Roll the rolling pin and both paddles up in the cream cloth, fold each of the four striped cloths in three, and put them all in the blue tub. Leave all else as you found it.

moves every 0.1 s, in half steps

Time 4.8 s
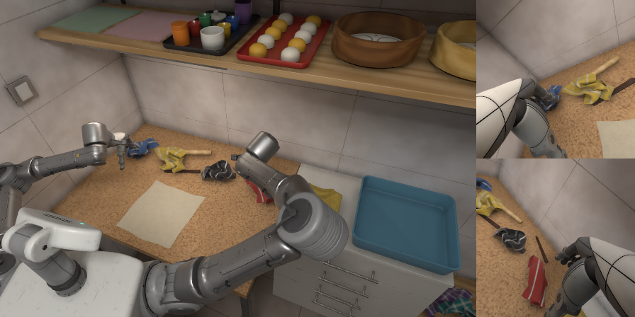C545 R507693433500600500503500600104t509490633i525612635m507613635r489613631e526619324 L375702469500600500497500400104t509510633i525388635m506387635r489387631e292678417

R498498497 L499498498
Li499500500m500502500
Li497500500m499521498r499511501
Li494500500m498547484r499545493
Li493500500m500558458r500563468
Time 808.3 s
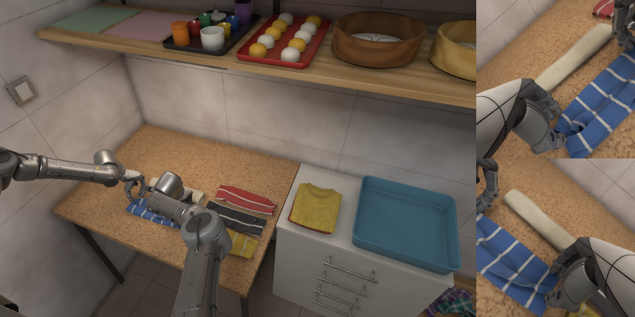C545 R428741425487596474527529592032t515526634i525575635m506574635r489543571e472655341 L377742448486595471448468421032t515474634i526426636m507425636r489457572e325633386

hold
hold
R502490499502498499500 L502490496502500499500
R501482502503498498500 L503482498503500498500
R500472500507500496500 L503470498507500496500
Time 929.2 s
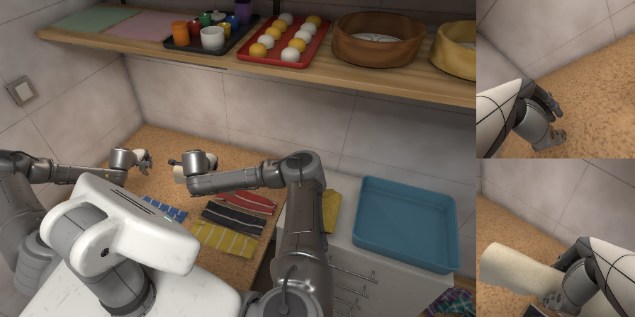C545 R456707442486599510535496594022t514520634i526560636m506556635r489560630e534640375 L388726472500600510500510400022t515468634i526430635m506430635r489456571e334635385

Rt502521496 B499485504
Rt502521496 B498470507
Rt502521496 B498456509
Rt502521496 B497446510
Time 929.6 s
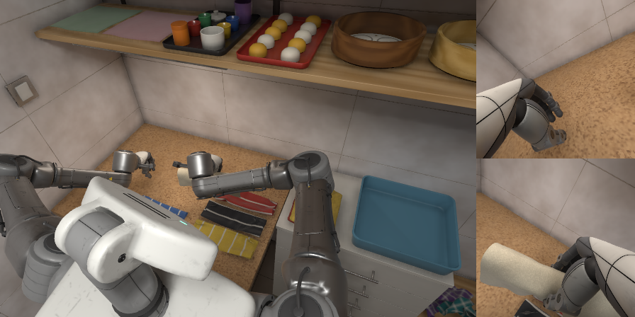C545 R463707438487599509534496594022t514520634i526560636m506556635r489560630e543640372 L394726468500600510501510400022t515468634i526430635m506430635r489456571e342635379

Rt502521496 B497439512
Rt502521496 B497437513
Rt502521496 B497439513
Rt502521496 B497446511
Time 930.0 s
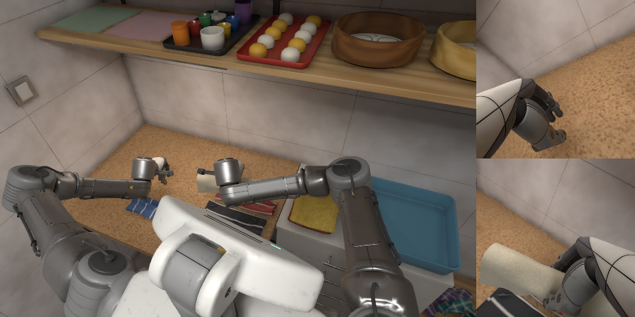C545 R482707430486599509530496595022t514520634i526560636m506556635r489560630e563640367 L413726456499600510505510401022t515468634i526430635m506430635r489456571e362635367

Rt502521496 B498455509
Rt502521496 B499468507
Rt502521496 B499483504
Rt502521496
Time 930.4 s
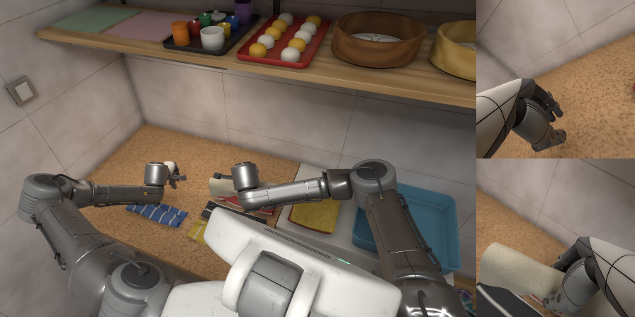C545 R493707425485599509528496596022t514520634i526560636m506556635r489560630e574640365 L423726451499600510507510401022t515468634i526430635m506430635r489456571e374635360

Rt502521496
Rt502521496
Rt502521496
R509496495500500500500t502521496
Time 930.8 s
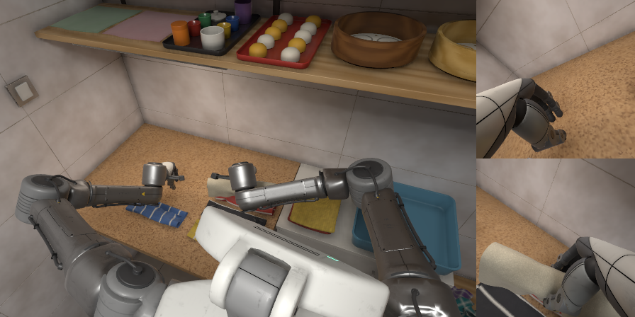C545 R491707426486599509528496596022t514520634i526560636m506556635r489560630e574640365 L421726451499600510507510401022t515468634i526430635m506430635r489456571e374635360

Rt502521496
Rt502521496
Rt502521496
Rt502521496
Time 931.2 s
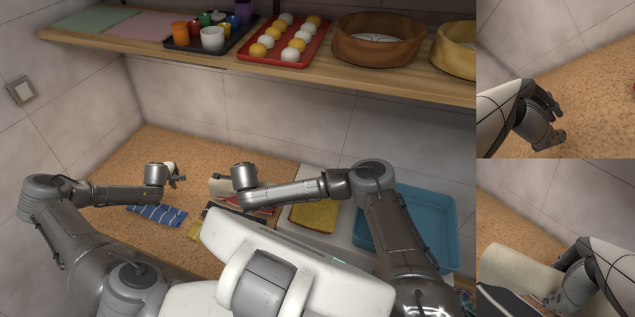C545 R492707425486599509528496596022t514520634i526560636m506556635r489560630e574640365 L422726451499600510507510401022t515468634i526430635m506430635r489456571e374635360

Rt502521496
Rt502521496
Rt502521496
Rt502521496
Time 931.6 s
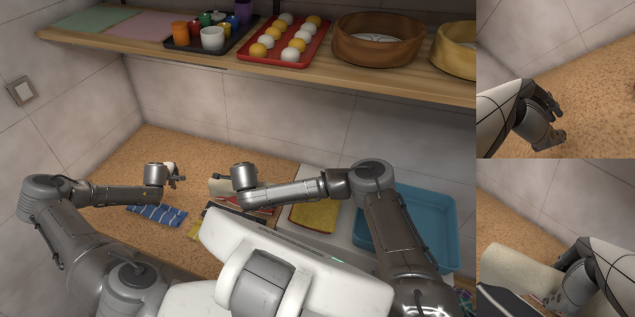C545 R492707425486599509528496596022t514520634i526560636m506556635r489560630e574640365 L422726451499600510507510401022t515468634i526430635m506430635r489456571e374635360

Rt502521496
Rt502521496
Rt502521496
Rt502521496
Rt502521496
Rt502521496
Rt502521496
Rt502521496
Rt502521496
Rt502521496
Rt502521496
Rt502521496
Rt502521496
Rt502521496
Rt502521496
Rt502521496
Rt502521496
Rt502521496
Rt502521496
Rt502521496
Rt502521496
Rt502521496
Rt502521496
Rt502521496
Rt502521496
Rt502521496
Rt502521496
Rt502521496
Rt502521496
Rt502521496
Rt502521496
Rt502521496
Rt502521496
Rt502521496
Rt502521496
Rt502521496
Rt502521496
Rt502521496
Rt502521496
Rt502521496
Rt502521496
Rt502521496
Rt502521496
Rt502521496
Rt502521496
Rt502521496
Rt502521496
Rt502521496
Rt502521496
Rt502521496
Rt502521496
Rt502521496
Rt502521496
Rt502521496
Rt502521496
Rt502521496
Rt502521496
Rt502521496
Rt502521496
Rt502521496
Rt502521496
Rt502521496
Rt502521496
Rt502521496
Rt502521496
Rt502521496
Rt502521496
Rt502521496
Rt502521496
Rt502521496
Rt502521496
Rt502521496
Rt502521496
Rt502521496
Rt502521496
Rt502521496
Rt502521496
Rt502521496
Rt502521496
Rt502521496
Rt502521496
Rt502521496
Rt502521496
Rt502521496
Rt502521496
Rt502521496
Rt502521496
Rt502521496
Rt502521496
Rt502521496
Rt502521496
Rt502521496
Rt502521496
Rt502521496
Rt502521496
Rt502521496
R511498503t502521496
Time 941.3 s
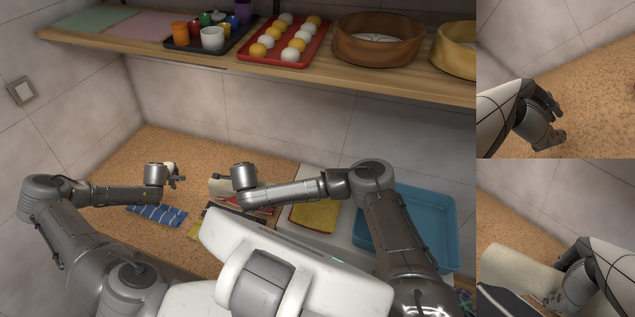C545 R492707425486599509528496596022t514520634i526560636m506556635r489560630e574640365 L422726451499600510507510401022t515468634i526430635m506430635r489456571e374635360

R524498510t502521496
R540498518500502500500t502521496
R552498523t502521496
R563498526502502499500t502521496
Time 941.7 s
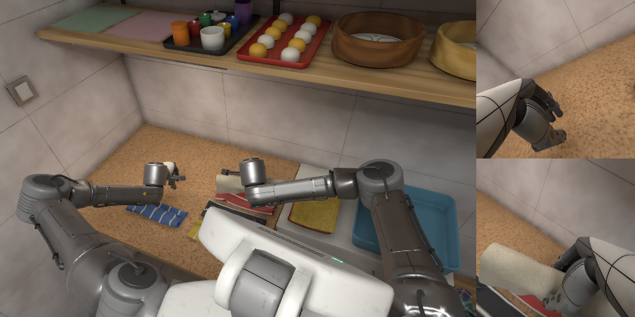C545 R499707429486599509529496596022t514520634i526560636m506556635r489560630e579640364 L422726451499600510507510401022t515468634i526430635m506430635r489456571e374635360

R569498528503504501500t502521496e539496492
R571498529t502521496e539492492
R571498529t502521496
R572498526502502499500t502521496
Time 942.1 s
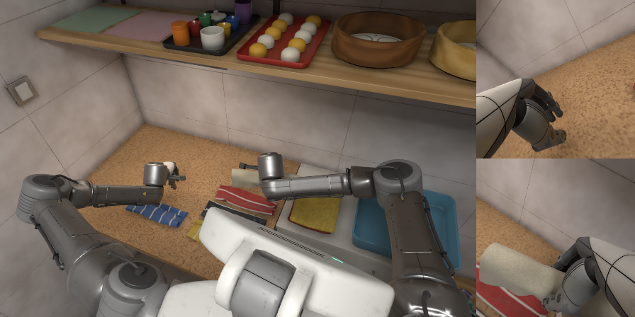C545 R515707437486599510531495595022t514520634i526560636m506556635r489560630e588639362 L422726451499600510507510401022t515468634i526430635m506430635r489456571e374635360

R573500523502504499500t502521496
R575498522502504499500t502521496
R574498520t502521496e536496486
R574498518502502499500t502521496e533494488
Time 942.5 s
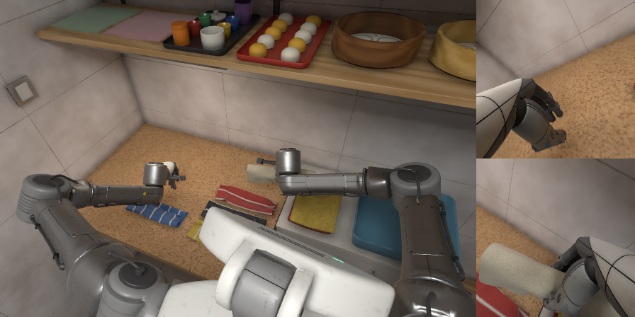C545 R530708442487599511533494594022t514520634i526560636m506556635r489560630e597639359 L422726451499600510507510401022t515468634i526430635m506430635r489456571e374635360

R573500516502504499500t502521496e532494487
R575500515t502521496
R574500513502502499500t502521496
R573500511503502501500t502521496
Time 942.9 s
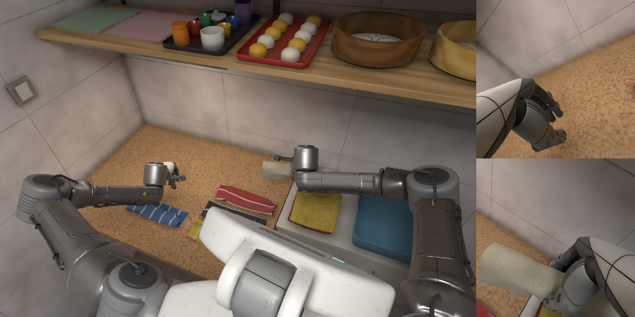C545 R545708445488599512534493594022t514520634i526560636m506556635r489560630e605638355 L422726451499600510507510401022t515468634i526430635m506430635r489456571e374635360

R578498511503504501500t502521496
R579500510t502521496e531496482
R578500508502502499500t502521496e528494484
R577498507502502499500t502521496e529496481
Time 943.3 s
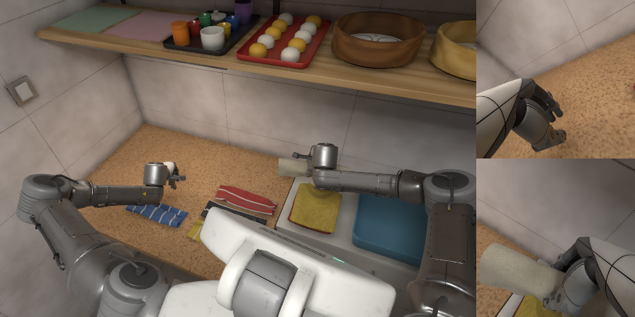C545 R561709448488598514536492593022t514520634i526560636m506556635r489560630e613638350 L422726451499600510507510401022t515468634i526430635m506430635r489456571e374635360

R580500503502504499500t502521496e529500479
R579500501t502521496e529500479
R577500498502502499500t502521496e528500480
R578500495502502499500t502521496e528500480
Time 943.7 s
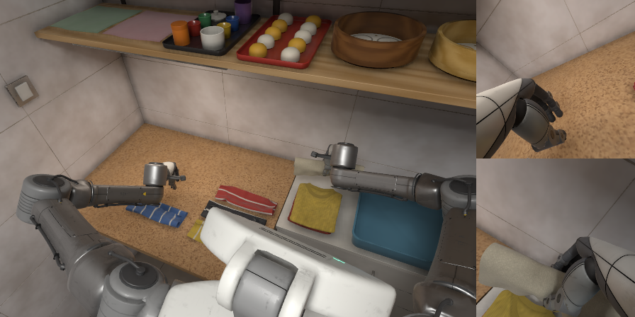C545 R577709449489598515538491592022t514520634i526560636m506556635r489560630e620637345 L422726451499600510507510401022t515468634i526430635m506430635r489456571e374635360

R577496493502502499500t502521496e529496474
R575498487500502500500t502521496e529498474
R575496487500504500500t502521496e528496473
R575498483t502521496e528496473
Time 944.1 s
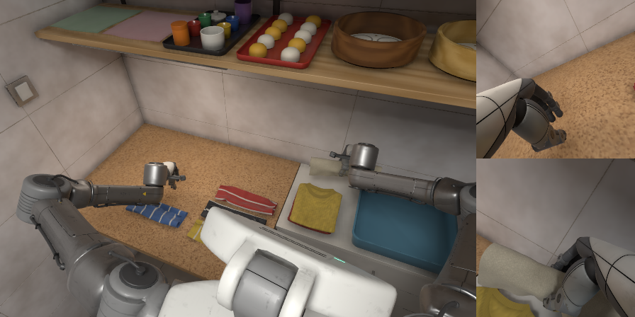C545 R592709447489598515540490591022t514520634i526560636m506556635r489560630e627636339 L422726451499600510507510401022t515468634i526430635m506430635r489456571e374635360

R575498483500504500500t502521496e527494471
R570498481t502521496e523492476
R564498480t502521496
R554496481502502499500t502521496
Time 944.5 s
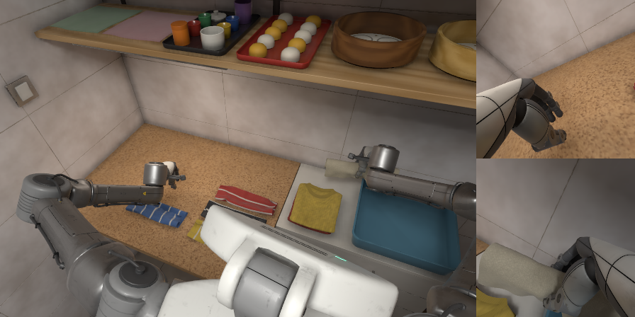C545 R605709444489598515541490591022t514520634i526560636m506556635r489560630e633634333 L422726451499600510507510401022t515468634i526430635m506430635r489456571e374635360

R539498485t502521496
R525498491t502521496
Rt502521496
Rt502521496
